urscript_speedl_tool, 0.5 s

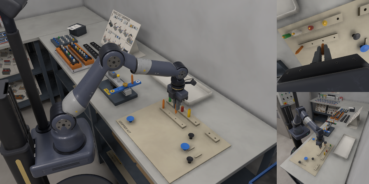R 173 868 1046, 1 100 1, 54 0 -84, 11. Camera 972, -2 59 81, 100 3 0

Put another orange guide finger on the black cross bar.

speedl(in_tool([-0.019, -0.066, -0.209, 0.00, 0.00, 0.00]), a=5)
rq_move(255)
